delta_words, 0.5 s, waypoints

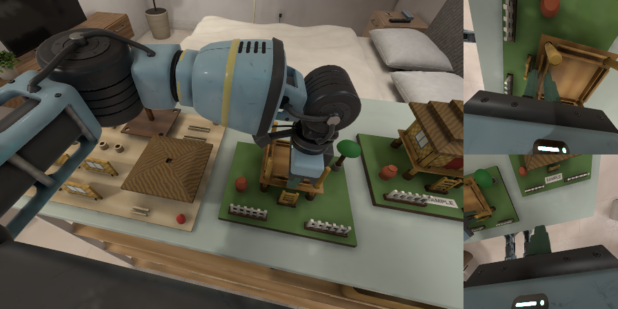R 403 181 147, 1 100 0, 98 -1 -21, 0. L 134 380 237, 0 100 0, 21 0 98, 14. Base. Head 11 51. Camera 460, 0 78 63, 100 0 0

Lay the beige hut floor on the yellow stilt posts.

R right 0 open 1 L right 0 tipaway 0 open 17 B500500500
